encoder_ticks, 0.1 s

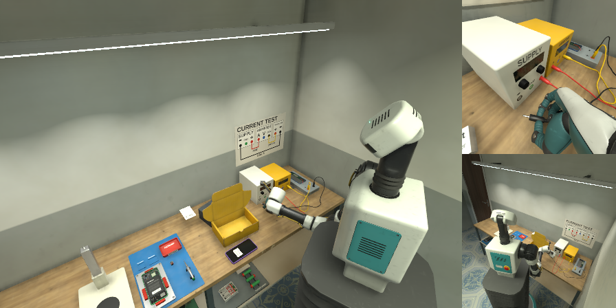R joints 8 6 86 -24 -73 110, 484 -358 32, 48 14 -87, -8 -98 -20, 0, tips 16 35 106, 20 55 108, 7 45 63, -10 43 56, -22 42 51. Torso joints 426. Base. Camera 57 614 999, 49 -72 -50, -84 -54 -4
2136,2121,3027,1779,1213,3298,0,16,35,106,20,55,108,7,45,63,-10,43,56,-22,42,51,426,0,0,2048

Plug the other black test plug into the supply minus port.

2185,2113,2968,1764,1160,3397,0,19,43,102,21,46,103,7,44,62,-11,43,56,-21,41,51,426,0,0,2048
